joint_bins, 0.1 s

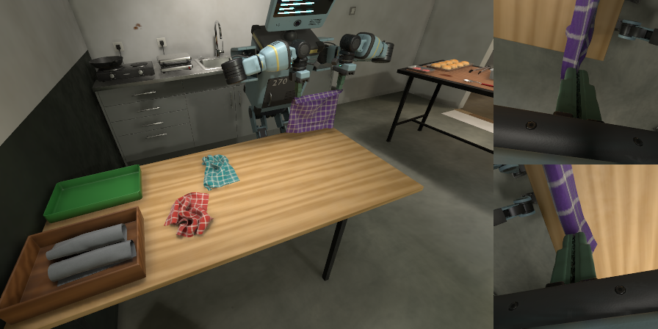R joints 123 32 -78 120 -75 97 0, 381 -93 264, 0 5 -100, 100 0 0, 2. L joints 119 43 -72 125 -75 102 -6, 377 156 263, -1 -6 -100, -100 0 1, 2. Torso joints 424. Base. Camera 1365 -726 681, -76 27 -59, 36 93 -4

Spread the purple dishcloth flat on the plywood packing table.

128 128 128 128 128 128 128 9 128 128 128 128 128 128 128 0 128 128 128 128
